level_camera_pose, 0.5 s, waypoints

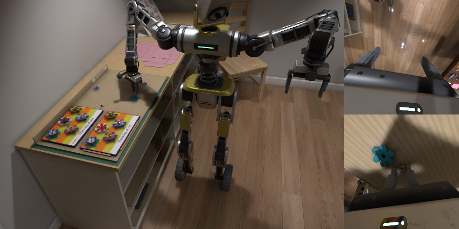R -269 909 1359, 0 100 0, -69 0 73, 26. L 483 600 847, 0 100 0, 96 0 -29, 110. Base. Camera 949, -3 63 77, 100 4 0
R433727590500600500431500573026 L621650462500600500596500471110 B500500500

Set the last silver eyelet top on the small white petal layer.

R433729590500600501431500573026
